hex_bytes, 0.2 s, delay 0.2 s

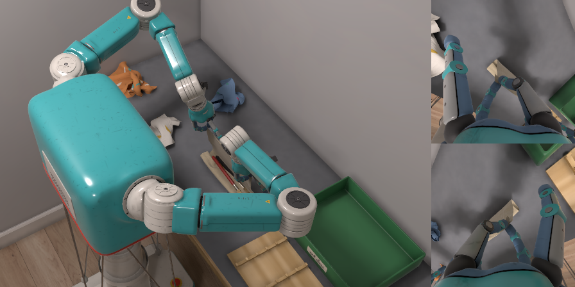R 132 1334 1021, 26 95 19, -78 32 -53, 0, tips 0 2 120, 75 0 122, 0 14 121, -76 0 122. L 1 1328 1221, 28 95 17, 79 -32 53, 0, tips 0 -2 121, 85 0 117, 0 -14 121, -75 0 122. Base. Camera 1484, 1 76 65, 100 -2 0

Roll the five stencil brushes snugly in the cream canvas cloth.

800800800800800800FFF800800800800800800800800800800800800800800800800800800FFF800800800800800800800800800800800800800800800
